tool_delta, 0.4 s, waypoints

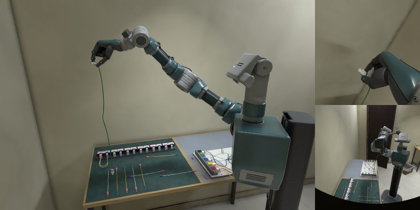R -267 67 866, -57 82 -9, -81 -53 25, 2, tips 17 35 124, 17 59 125, 7 45 63, -11 43 56, -22 42 51. Base. Camera 745, -1 29 96, 100 2 0

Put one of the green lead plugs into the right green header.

R503502503500500500498t502518493i502481492m500500500r500500500l500500500 B472479477
